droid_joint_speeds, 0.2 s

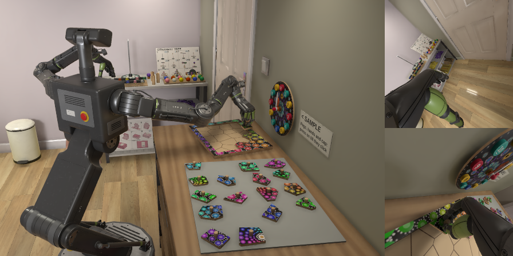R joints 66 46 -41 61 20 -111 87, 539 -549 76, -1 0 -100, -14 -99 0, 6, tips 15 37 124, 24 58 125, 7 57 126, -10 41 59, -21 40 54. L joints 89 67 -53 125 79 -99 53, 413 270 234, 0 0 -100, -100 0 0, 96, tips 15 12 123, 21 -106 124, 4 -106 125, -13 -107 122, -28 -104 102. Torso joints 364. Base. Camera -999 -1101 748, 80 45 -40, 49 -87 0

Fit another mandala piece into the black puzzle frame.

[0.01, -0.22, -0.03, -0.24, -0.10, 0.01, 0.21, 1.00, 0.000, 0.000, 0.000, 0.000, 0.000, 0.000, 0.000, 0.000, 0.000, 0.000, 0.000, 0.000, 0.000, 0.000, 0.000, 0.00, 0.00, 0.00, 0.00, 0.00, 0.00, 0.00, 0.00, 0.000, 0.000, 0.000, 0.000, 0.000, 0.000, 0.000, 0.000, 0.000, 0.000, 0.000, 0.000, 0.000, 0.000, 0.000, 0.000, 0.000, 0.000, 0.00]
